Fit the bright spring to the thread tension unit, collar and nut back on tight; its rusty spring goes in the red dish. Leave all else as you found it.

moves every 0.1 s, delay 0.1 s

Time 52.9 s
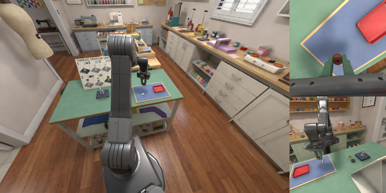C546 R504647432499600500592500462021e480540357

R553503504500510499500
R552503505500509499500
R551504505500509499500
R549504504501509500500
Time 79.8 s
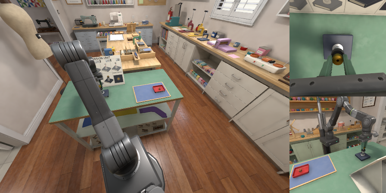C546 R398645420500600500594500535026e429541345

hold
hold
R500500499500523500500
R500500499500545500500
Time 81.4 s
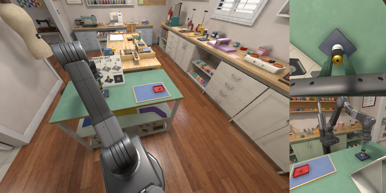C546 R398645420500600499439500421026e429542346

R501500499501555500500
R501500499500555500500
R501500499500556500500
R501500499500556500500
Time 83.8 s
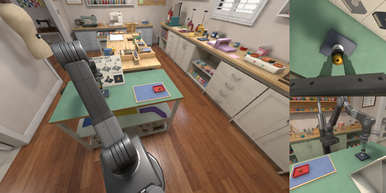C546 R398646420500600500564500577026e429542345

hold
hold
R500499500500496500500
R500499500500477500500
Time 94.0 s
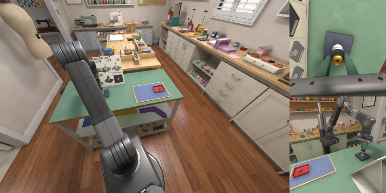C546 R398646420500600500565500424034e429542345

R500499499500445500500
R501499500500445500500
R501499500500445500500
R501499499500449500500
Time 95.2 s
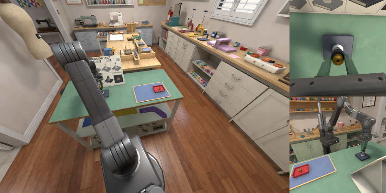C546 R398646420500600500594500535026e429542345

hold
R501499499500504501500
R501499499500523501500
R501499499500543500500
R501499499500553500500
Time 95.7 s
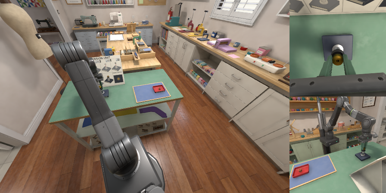C546 R398646420500600500599500513026e429542345

R501499499500555500500
R501499499500555500500
R500499499500555500500
R500499499500556500500
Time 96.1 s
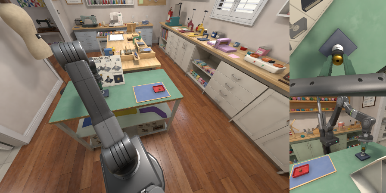C546 R398646420500600500577500436026e429542345

R500499499500556500500
R501499499500555500500
R501499499500555500500
R501499499500555500500
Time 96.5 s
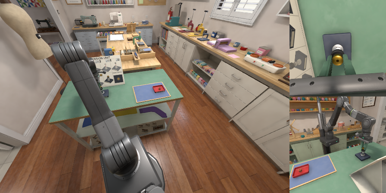C546 R398646420500600500506500400026e429542345

R501499499500555500500
R501499499500555500500
R501499499500555500500
R500499499500556500500
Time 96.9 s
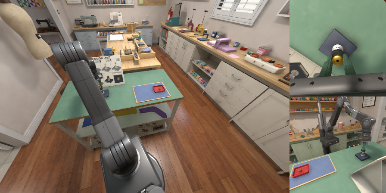C546 R398646420500600500431500428026e429542345

R500499499500556500500
R501499499500555500500
R501499499500555500500
R501499499500555500500
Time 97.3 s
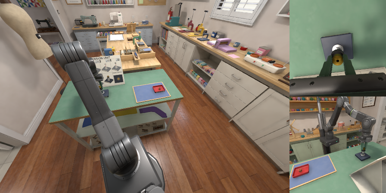C546 R398646420500600500400500502026e429542345

R501499499500555500500
R501499499500555500500
R501499499500555500500
R501499499500555500500
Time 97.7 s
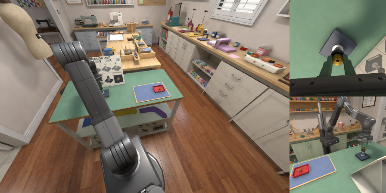C546 R398646420500600500433500574026e429542345

R501499499500556500500
R501499499500556500500
R501499499500555500500
R501499499500555500500
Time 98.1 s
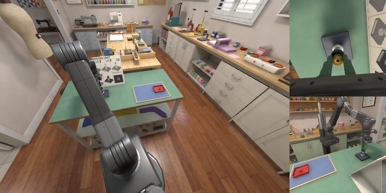C546 R398646420500600500510500600026e429542345

R501499499500552500500
R501499499500532500500
R501499499500512500500
hold
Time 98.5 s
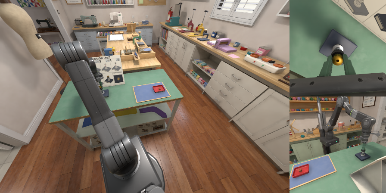C546 R398646420499600500563500577026e429542345

hold
R501499499500499500510
R501499499500499500508
hold
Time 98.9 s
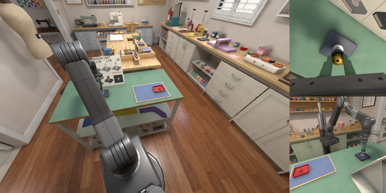C546 R398646420500600500564500577036e429542345

hold
R500499500500497500500
R500499500500478500500
R500499499500456500500
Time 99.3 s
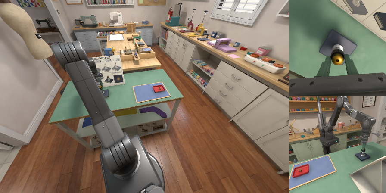C546 R398646420500600500553500585034e429542346

R501499499500446500500
R501499499500445500500
R501500499500445500500
R500500499500445500500
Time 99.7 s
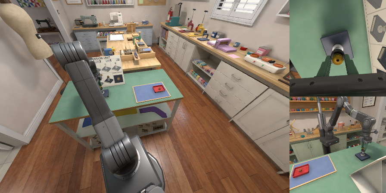C546 R398646420500600500475500597034e429542346

R500499499500445500500
R500499499500445501500
R501499499500445501500
R501499500500445500500
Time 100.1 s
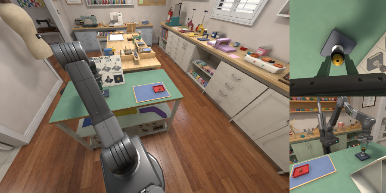C546 R398646420500600500412500548034e429542346

R501499500500445500500
R500500499500445500500
R501499499500445500500
R501499499500445500500
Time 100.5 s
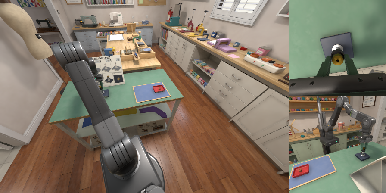C546 R398646420500600499405500468034e429542346

R501499499500445500500
R500499499500445500500
R500499499501444500500
R500499500501444500500
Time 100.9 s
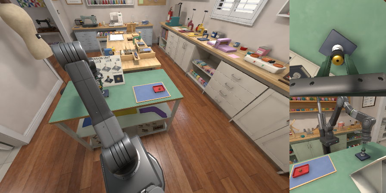C546 R398646420500600500459500409034e429542345

R501499499500445500500
R501500499500445500500
R501500499500445500500
R500499500500445500500
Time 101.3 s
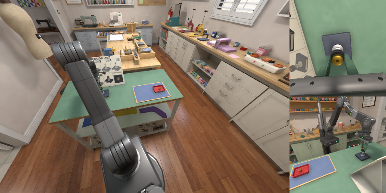C546 R398646420500600500539500408034e429542345

R500499500500445500500
R501499499500445500500
R501499499500445500500
R501499499500445500500
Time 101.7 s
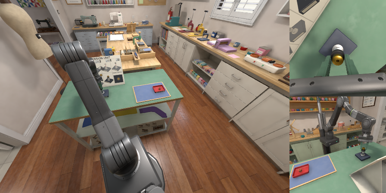C546 R398646420500600500594500466034e429542345

R500499499500445500500
R500499499500448500500
R500499499500467501500
hold
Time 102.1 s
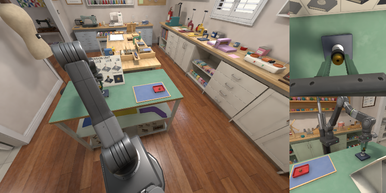C546 R398646420500600500594500534034e429542345

hold
R501499500500500500488
hold
hold
hold
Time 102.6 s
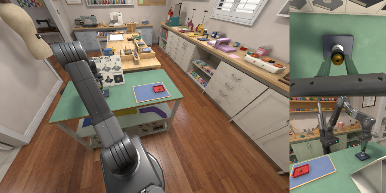C546 R398646420500600500594500535034e429542346

hold
hold
hold
hold
R501500499500504500500
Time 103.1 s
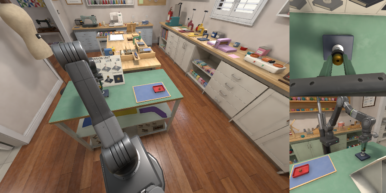C546 R398646420500600500594501535026e429542346

R501500499500523500500
R501500499500544500500
R501500499500553500500
R501500499500555500500
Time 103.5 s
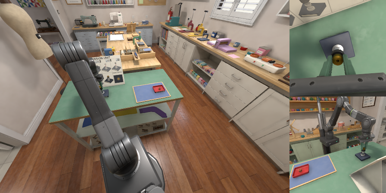C546 R398646420500600500598501482026e429542345

R501500499500555500500
R500500499500555499500
R500500499500555500500
R500500499500555500500
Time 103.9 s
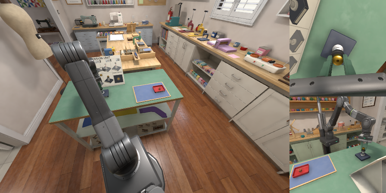C546 R398646420500600500554500416026e429542345

R500500499500555500500
R500500499500556500500
R500500499500556500500
R500500499500555500500
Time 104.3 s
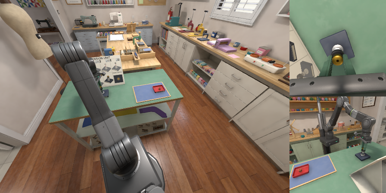C546 R398646420500600500475500403026e429542345

R500500499500555500500
R500500499500555500500
R500500500500555500500
R500500500500555500500
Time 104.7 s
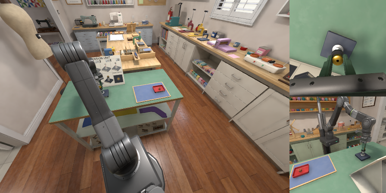C546 R398646420501600500412500452026e429542346

R500500500500555500500
R500500500501555500500
R501500500501556500500
R501500500501556500500
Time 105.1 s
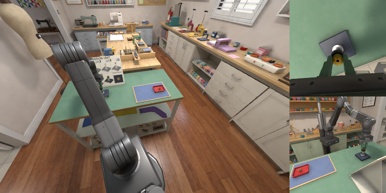C546 R398646420500600499405501532026e429542346

R501500500500555500500
R501499499500555500500
R501499499501555500500
R501500499501555500500
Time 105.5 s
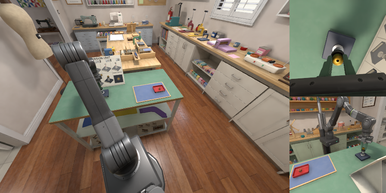C546 R398646420500600500459500591026e429542346

R501500499500555500500
R501500499500556500500
R501499499500556500500
R501499499500551500500
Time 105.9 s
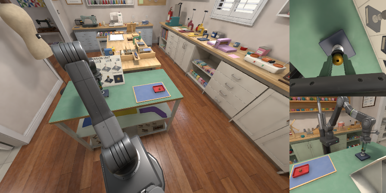C546 R398646420500600500539500592026e429542345

R501499499500532500500
R501499499500512500500
hold
hold
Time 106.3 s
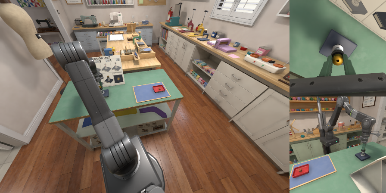C546 R398646420500600500564500577026e429542345

R501499499500500500510
R501499499500500500508
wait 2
R500499499500496500500
R500500500500477500500
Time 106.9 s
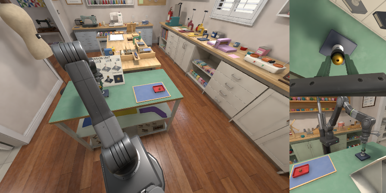C546 R398646420500600500564500577034e429542346

R500500500500457500500
R501499499500448500500
R501499499500446500500
R501499499500445501500
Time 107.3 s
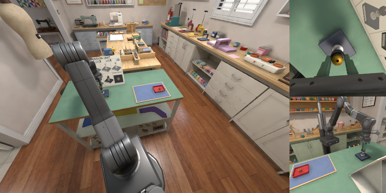C546 R398646420500600500507500600034e429542346

R500499499500445501500
R501499499500445500500
R501499499500445500500
R500500499500446500500
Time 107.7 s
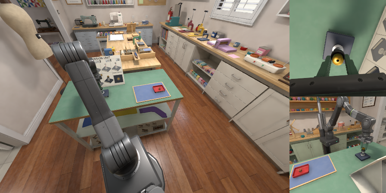C546 R398646420500600499431500573034e429542346

R500499500500446500500
R501499499500445500500
R501499499500445500500
R501499499500446500500
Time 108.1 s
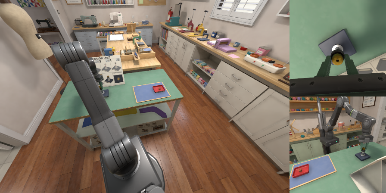C546 R398646420500600499400500500034e429542346

R500499500500446500500
R500500500500445500500
R501500499500445500500
R501499499500445500500
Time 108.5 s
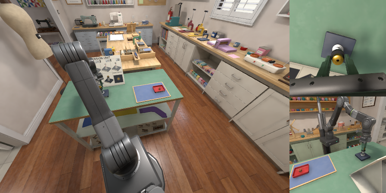C546 R398646420501600500431500427034e429542346

R501499499500449500500
R500499499500468500500
hold
hold
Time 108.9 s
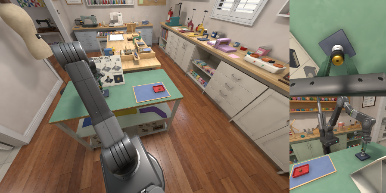C546 R398646420501600500483500401034e429542346

R501499500500500500478
hold
hold
hold
